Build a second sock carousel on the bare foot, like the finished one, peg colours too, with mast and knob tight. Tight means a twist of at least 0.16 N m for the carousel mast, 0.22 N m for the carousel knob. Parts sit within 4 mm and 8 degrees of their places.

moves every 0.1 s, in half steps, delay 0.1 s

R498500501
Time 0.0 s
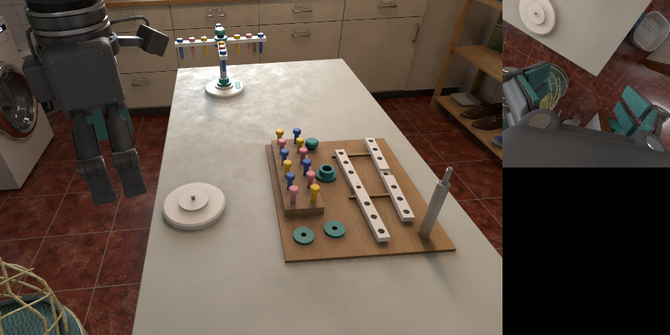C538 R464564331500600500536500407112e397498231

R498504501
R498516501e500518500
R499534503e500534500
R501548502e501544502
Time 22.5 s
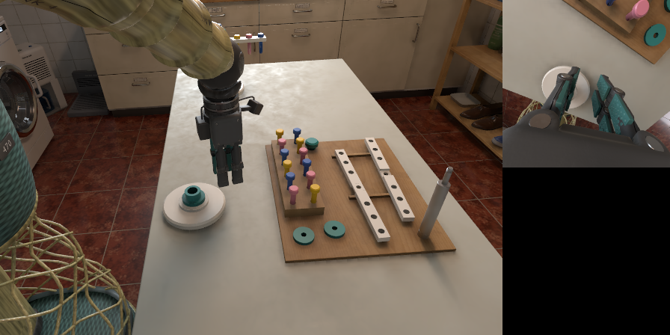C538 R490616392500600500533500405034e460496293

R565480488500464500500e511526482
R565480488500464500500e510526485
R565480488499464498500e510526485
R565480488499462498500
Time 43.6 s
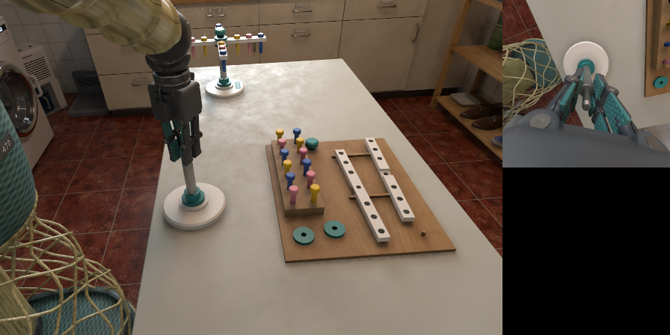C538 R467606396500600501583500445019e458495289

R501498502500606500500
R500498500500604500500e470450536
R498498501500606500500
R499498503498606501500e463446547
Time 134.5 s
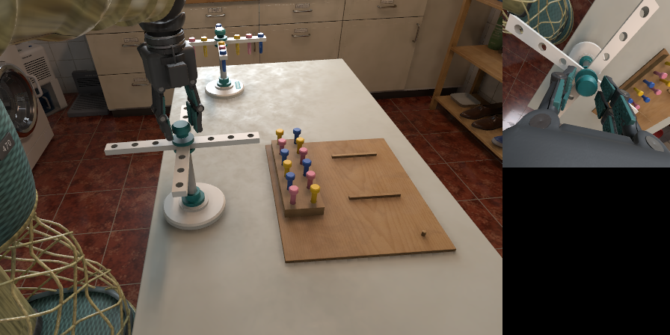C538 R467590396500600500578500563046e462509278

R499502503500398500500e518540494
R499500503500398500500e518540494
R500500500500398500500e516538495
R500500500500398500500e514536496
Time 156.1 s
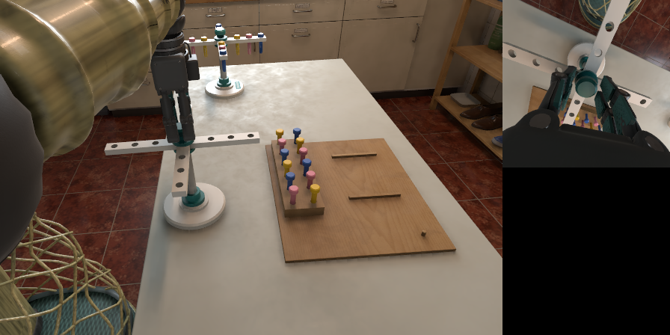C538 R466591396500600500471500596045e468524276

R501500502500400500500
R498500501498410501500e510528501
R498500501500426500460
R500502500500456500460
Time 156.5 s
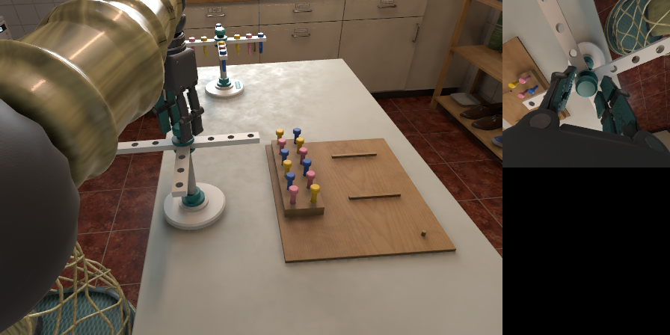C538 R466591396500600500411500545044e470532276

R500498500500484500461
hold
hold
hold
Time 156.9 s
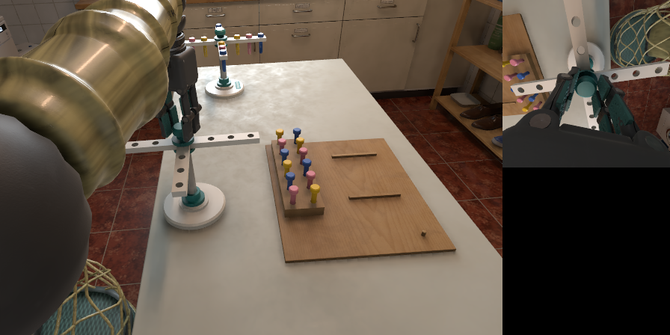C538 R467591396500600500406500533034e470532276

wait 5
R498498501499530498500e499492503
R498498501500564500500
R498498501500586500500e492474502
R498498501500596500500
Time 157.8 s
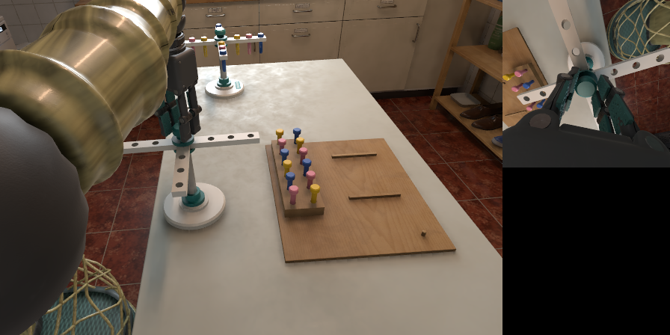C538 R467591396500600500421500561034e470529276

R500498500500602500500e489468504
R500498500500602500500e489472502
R500498500500602500500
R500498500500602500500e487464505
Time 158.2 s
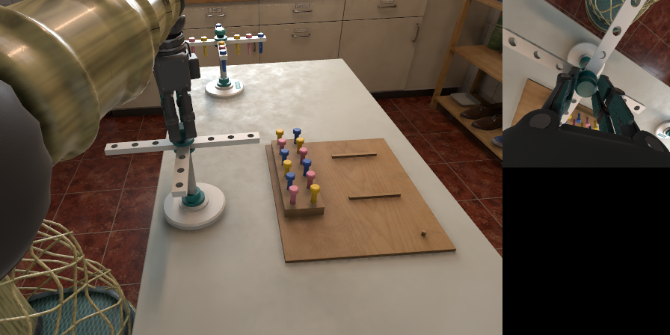C538 R467591396500600500476500597034e468524276

R500498500500602500500e489468504
R500498500500604500500
R500498500500604500500e484462505
R499498498500606500500e484466505
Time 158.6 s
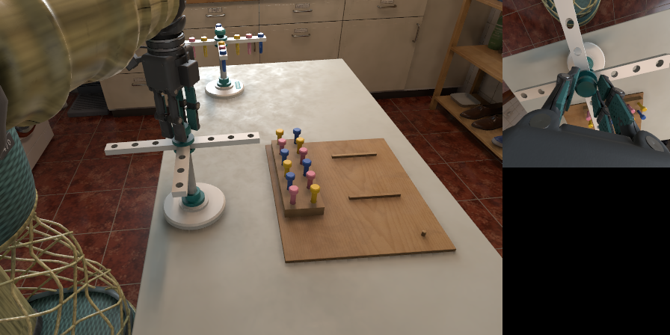C538 R467591396500600500559500581034e464514278

R499498498500606500500e483464507
R499498498500606500500
R499498498500608500500e478454513
R499498498499608498500e479456512
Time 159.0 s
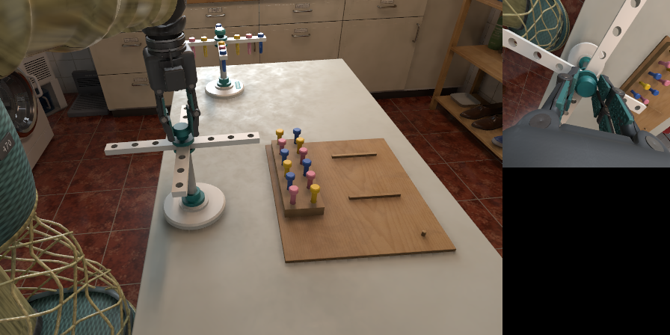C538 R467591396500600501597500523034e461507279

R499498498498608501500
R497498499498608501500e475450517
R497498499498608501500e474452520
R497500499500606500500e473452521
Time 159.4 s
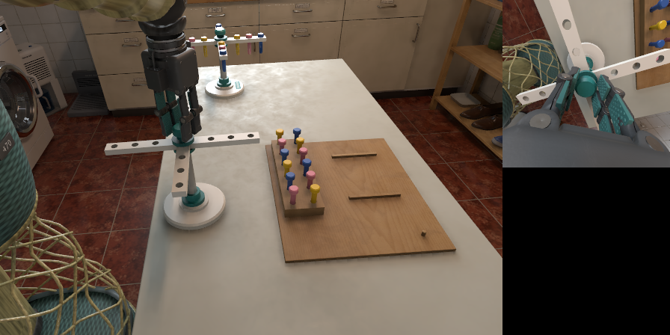C538 R467591396500600500577500436034e455495283

R497500499500606500500e472448523
R497500499500608500500e468446525
R496500500500606500500
R496502500500606500500e462446534
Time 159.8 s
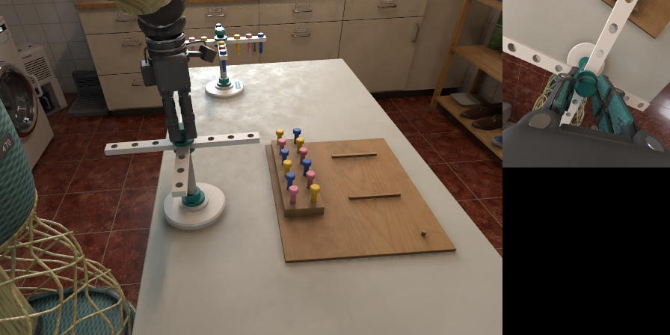C538 R467592396500600500516500401034e450486287

R496502500501608502500
R496502500501608502500e459444540
R496502500500600500500e461448544
R498502501500588500500
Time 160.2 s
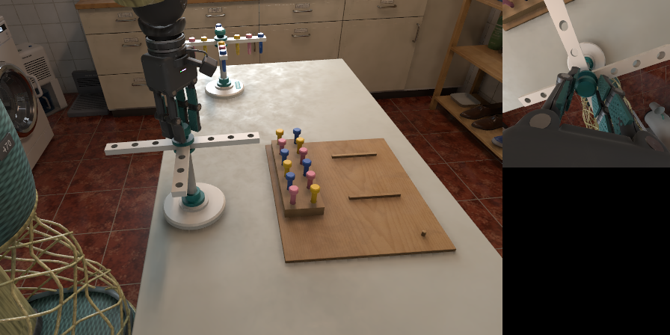C538 R467592396500600500433500426034e439472297

R498502501500560500500
R497502499500530500500e487486514
hold
hold
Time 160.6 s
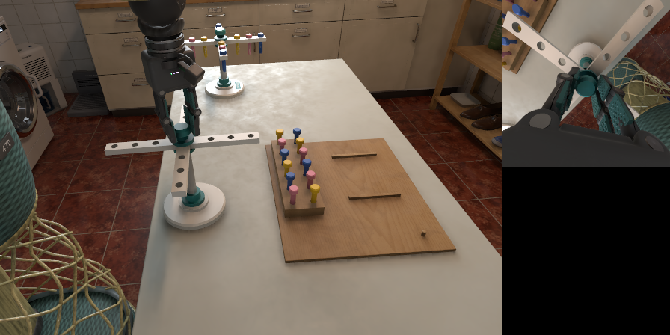C538 R467592396501600500412501453033e436467301

R497500499500504500500
R497500499498506501500
R497500499498508501500
R497500499500508500500
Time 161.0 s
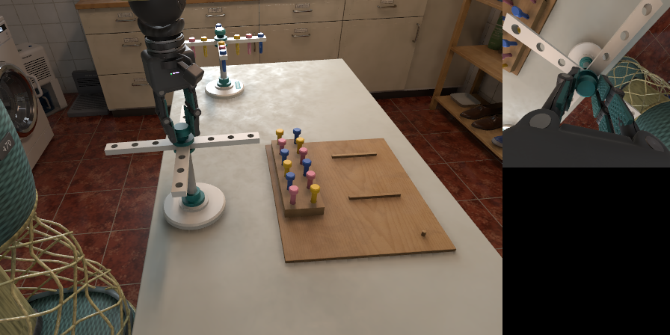C538 R467592396500600500411500455033e435467302

R497500499501508502500
R497500499501508502500
hold
hold
